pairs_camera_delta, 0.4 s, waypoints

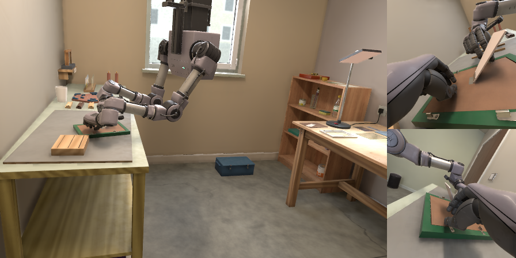R -459 -51 1583, 23 95 -21, 16 -25 -95, 14, tips 15 32 125, 22 61 126, 5 61 125, -11 40 66, -27 38 60. L -505 -7 1463, -37 62 69, 64 71 -29, 5, tips 17 -41 121, 22 -61 125, 5 -62 125, -11 -40 66, -27 -38 60. Base. Camera 496, 8 -95 -29

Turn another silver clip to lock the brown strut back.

R: position x=-3 y=+1 z=-2 grip=+1 thumb thumb_x=+0 thumb_y=+0 thumb_z=-1 index index_x=+0 index_y=+1 index_z=-1 middle middle_x=+0 middle_y=+0 middle_z=-1 ring ring_x=+0 ring_y=+0 ring_z=+0 little little_x=+0 little_y=-1 little_z=-1 | L: position x=+2 y=+15 z=+4 rotation rx=-0.3 ry=+0.1 rz=-0.9 grip=+42 thumb thumb_x=-12 thumb_y=+42 thumb_z=+3 index index_x=+0 index_y=+0 index_z=+0 middle middle_x=+0 middle_y=+0 middle_z=+0 ring ring_x=+0 ring_y=+0 ring_z=+0 little little_x=+0 little_y=+0 little_z=+0 | base forward=+0 left=+0 turn_left=+0.0
